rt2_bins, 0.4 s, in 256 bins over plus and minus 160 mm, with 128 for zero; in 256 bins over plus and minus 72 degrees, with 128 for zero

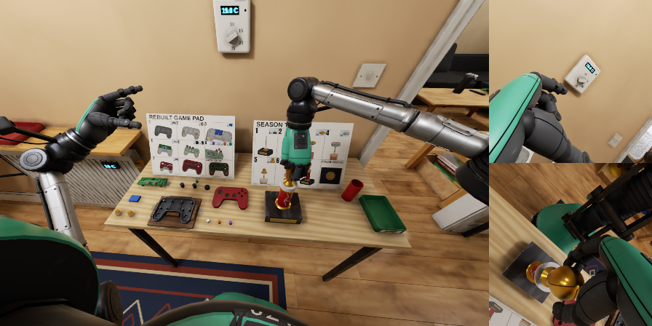R 479 -43 269, 35 11 -93, -90 -24 -36, 49, tips 15 14 124, 25 78 126, 6 78 126, -10 43 56, -22 41 51. L 413 366 450, 42 -91 8, -83 -42 -37, 72, tips 15 12 123, 15 -105 124, 6 -43 75, -10 -40 66, -22 -39 60. Base. Camera 98 19 627, 70 17 -70, 23 -97 -1

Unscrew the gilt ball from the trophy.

0 130 128 128 126 129 38 112 128 130 128 127 129 128 128 127 127 128 127 131 127 128 132 128 128 128 128 128 128 65 128 128 128 128 128 128 128 128 128 128 128 128 128 128 128 128 128 128
